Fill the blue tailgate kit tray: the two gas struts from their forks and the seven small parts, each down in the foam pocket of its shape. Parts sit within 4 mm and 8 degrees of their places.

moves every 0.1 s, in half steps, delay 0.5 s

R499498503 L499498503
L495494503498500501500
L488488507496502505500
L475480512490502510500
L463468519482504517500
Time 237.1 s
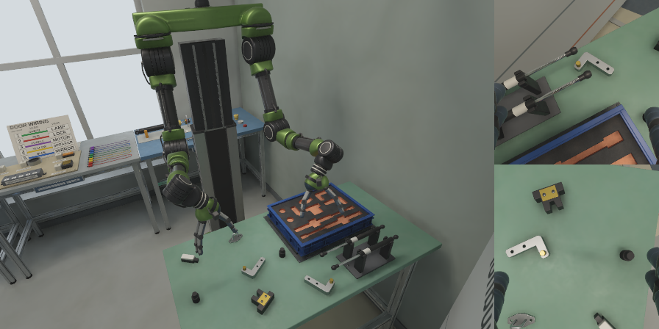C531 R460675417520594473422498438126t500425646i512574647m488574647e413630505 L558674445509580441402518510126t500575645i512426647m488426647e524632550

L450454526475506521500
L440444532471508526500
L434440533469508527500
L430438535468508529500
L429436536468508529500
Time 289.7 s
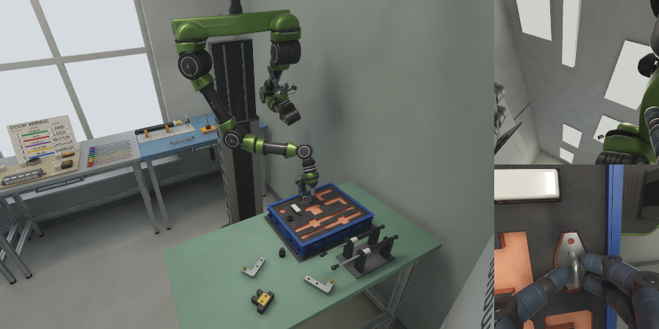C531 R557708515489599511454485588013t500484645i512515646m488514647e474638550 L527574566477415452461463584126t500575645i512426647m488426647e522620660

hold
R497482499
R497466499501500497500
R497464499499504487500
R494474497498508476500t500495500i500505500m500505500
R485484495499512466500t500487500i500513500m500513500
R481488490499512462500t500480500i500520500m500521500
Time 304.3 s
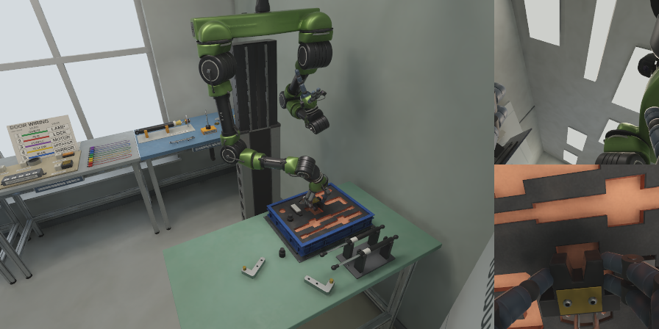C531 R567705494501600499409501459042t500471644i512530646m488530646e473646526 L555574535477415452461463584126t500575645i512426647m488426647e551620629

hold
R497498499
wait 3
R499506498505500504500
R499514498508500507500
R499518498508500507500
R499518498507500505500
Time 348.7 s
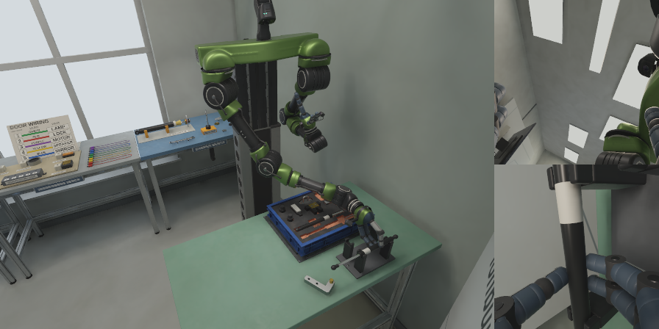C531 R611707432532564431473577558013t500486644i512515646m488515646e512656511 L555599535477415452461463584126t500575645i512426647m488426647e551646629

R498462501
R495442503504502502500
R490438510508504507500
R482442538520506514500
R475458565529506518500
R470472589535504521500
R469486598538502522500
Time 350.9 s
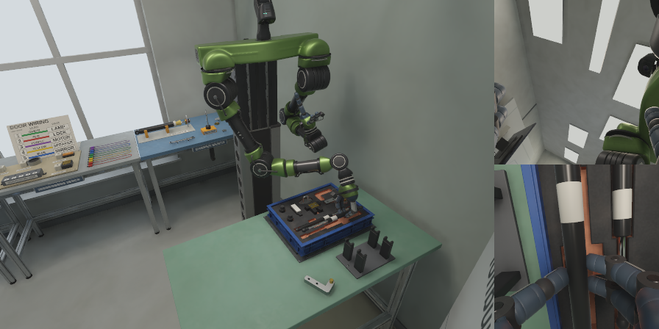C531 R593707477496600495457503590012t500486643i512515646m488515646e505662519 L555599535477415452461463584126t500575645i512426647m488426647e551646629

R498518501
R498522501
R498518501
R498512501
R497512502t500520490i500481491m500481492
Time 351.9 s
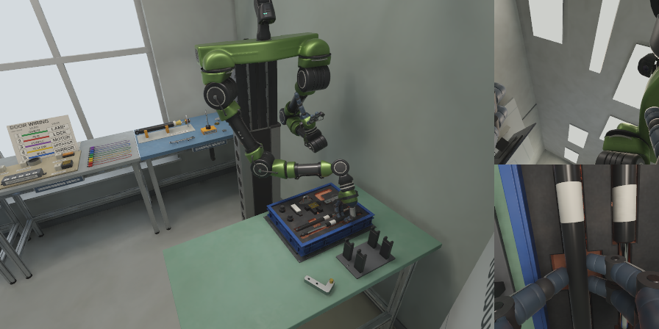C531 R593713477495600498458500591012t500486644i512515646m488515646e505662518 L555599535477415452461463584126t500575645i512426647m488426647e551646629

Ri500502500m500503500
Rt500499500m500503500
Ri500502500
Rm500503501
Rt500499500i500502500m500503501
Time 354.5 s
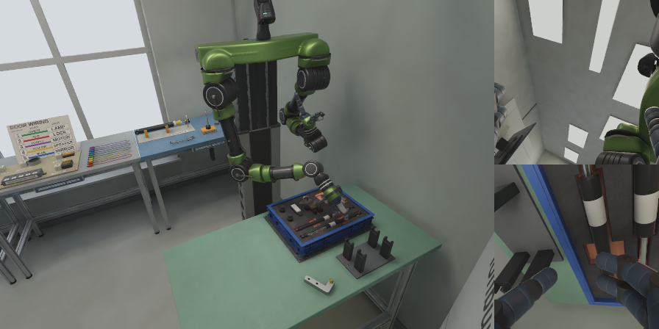C531 R585700466553584488484524596036t500473645i512526646m488526647e475671525 L555599535477415452461463584126t500575645i512426647m488426647e550646629

R429520395510534490500
R432530394513536502500
R433536395516536512500
R439540401518534520500
R443540408521530525500
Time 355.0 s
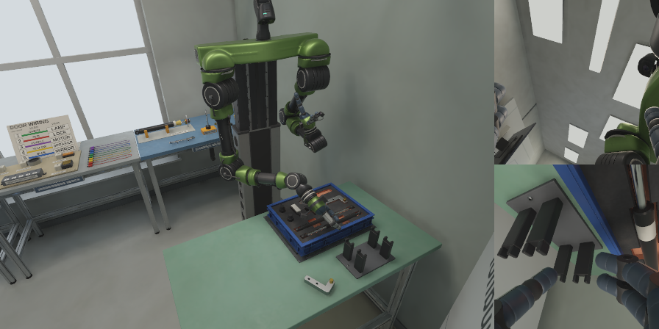C531 R573699450569569479507523597036t500473645i512526646m488526647e466672529 L555599535477415452461463584126t500575645i512426647m488426647e550646629

R448536417523528528500
R451532427521524529500
R459526440520520528500
R465522455517516525500
R476516470513512518500
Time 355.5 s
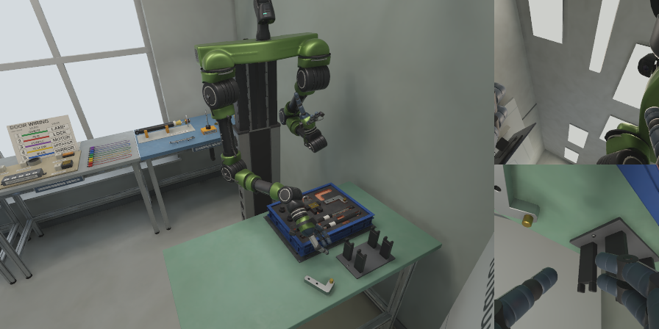C531 R556708423556577470534512593036t500473645i512526646m488526647e473671521 L555599535477415452461463584126t500575645i512426647m488426647e551646629

R482512480507508512500
hold
R496502498501502502500
hold
hold
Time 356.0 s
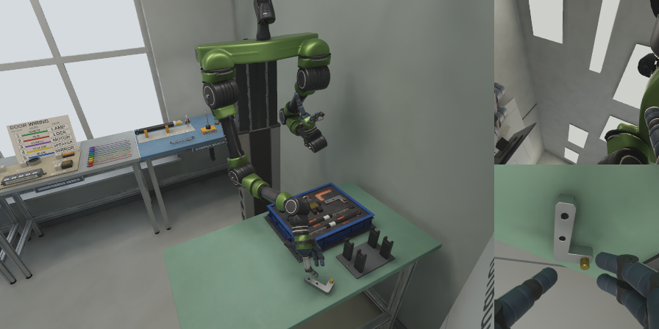C531 R548714411537589475545506589036t500473645i512526646m488526647e482667508 L555599535477415452461463584126t500575645i512426647m488426647e551646629

hold
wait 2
R499498503
hold
hold
R502502499505502504500
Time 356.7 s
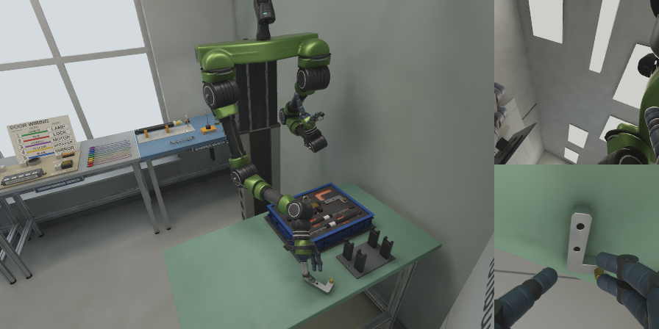C531 R546715409533591476548506588036t500473645i512526646m488526647e483666506 L555599535477415452461463584126t500575645i512426647m488426647e551646629

R505506497509506511500
R509510492515512519500
R511514491520516523500
R513514490525518527500
R512514493526518529500
R509512492525518527500
R507514496521516525500
R505518497514512517500
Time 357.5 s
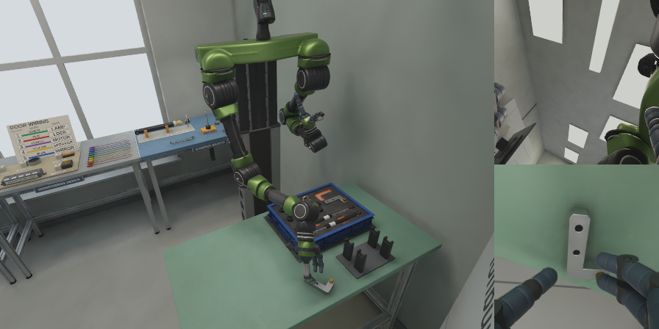C531 R547718408521597484554503584036t500473645i512526646m488526647e489663500 L555599535477415452461463584126t500575645i512426647m488426647e551646629

R504526500509506511500t500503500i500496500m500495499
R501532502505502504500t500511500i500488500m500487499
R499530503m500488500
R498520501t500501500i500499500m500499500
Rt500506497i500495498m500496498
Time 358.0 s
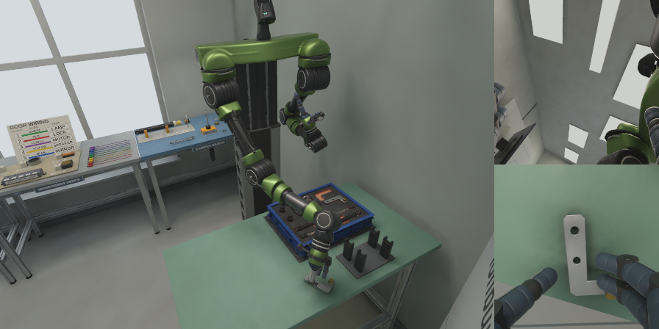C531 R549722406502600498563500578036t500473645i512526646m488526647e503651486 L555599535477415452461463584126t500575645i512426647m488426647e551646629

Rt500515494i500490496m500490496
Rt500520491i500485494m500485494
hold
Ri500485494m500485494
Rt500517493
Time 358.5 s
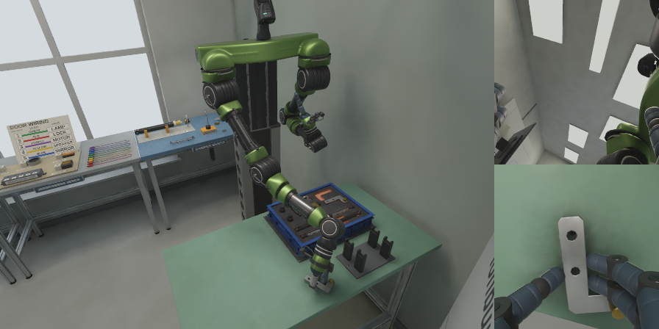C531 R549727407500600501564500577021t500480645i512518646m488518646e506647482 L555599535477415452461463584126t500575645i512426647m488426647e551645629

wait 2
R498496501 L498496501
R498486501e502486499 L498486501e499490498
R498472501e502470499 L498472501e499474498
R498456501e502454499 L498458504e500458500
R499444503e500452500 L498448504e500452500
R499434503e499454503 L498440504e500450500
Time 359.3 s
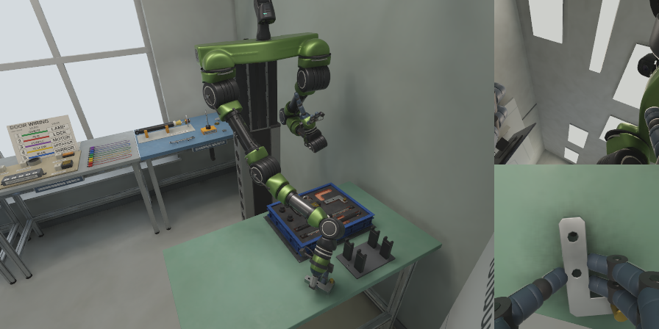C531 R550727406500600500564500577016t500483644i512517646m488517646e506647482 L555599535477415452461463584126t500575645i512426647m488426647e551646629

R499436503e499454503 L497440502e500452500
R498446501e500450500 L498448501e502452499
R498448501e502450499 L498450501e502452499
R498448501e502450499 L498450501e500452500
R498448501e500450500 L497448502e500452500
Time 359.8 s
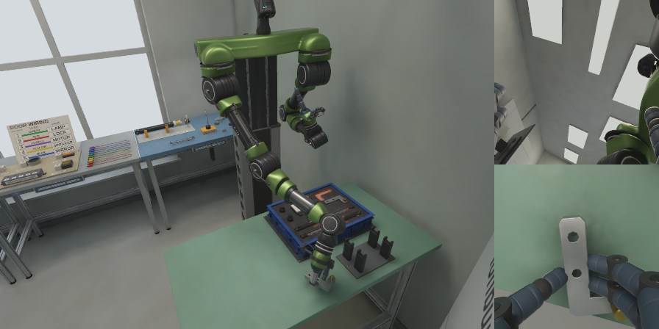C531 R550718406500600500564500577016t500483644i512517646m488517646e506639483 L555589535477415452461463584126t500575645i512426647m488426647e550637629

R497450502e500450500 L498450504e500452500
R497452502e502450499 L498454504e500452500
R498450501e502450499 L498454504e499452498
R499450503e502450499 L497452502e500454500
R499450503e502450499 L498452501e502452499
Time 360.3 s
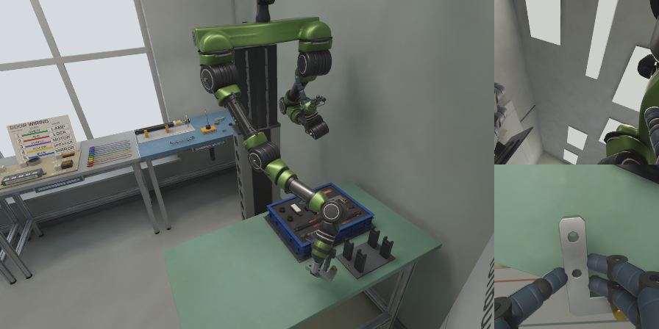C531 R550707406500600500564500577016t500483644i512517646m488517646e506628483 L555578535477415452461463584126t500575645i512426647m488426647e551626629

R499454503e503448498 L498454501e501452497
R498462501e504446495 L498464504e501454497
R498476501e504462495 L498478504e499470498
hold
hold
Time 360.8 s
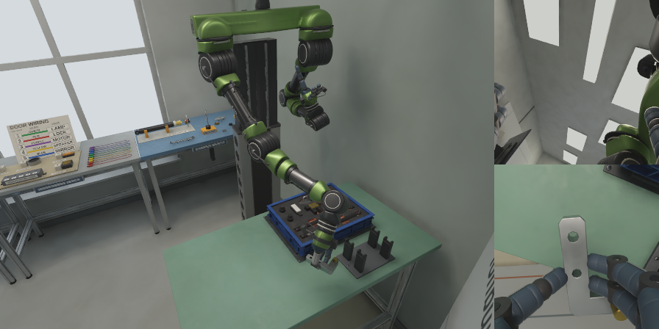C531 R550696406500600500564500577016t500483644i512517646m488517646e506617483 L555567535477415452461463584126t500575645i512426647m488426647e551614629

hold
R502496503497498499500
R504498507496494500500
R508502514493488499500
R512506521491482500500
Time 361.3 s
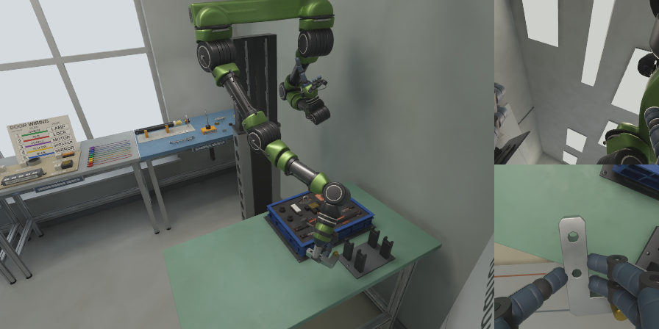C531 R550690407500600500564500577016t500483644i512517646m488517646e506609482 L555562535477415452461463584126t500575645i512426647m488426647e550608629

R519510529487474501500
R523510535482468501500
R524510542478464501500
R523510544477462499500t500516494i500484494m500484494
R522510547477460499500
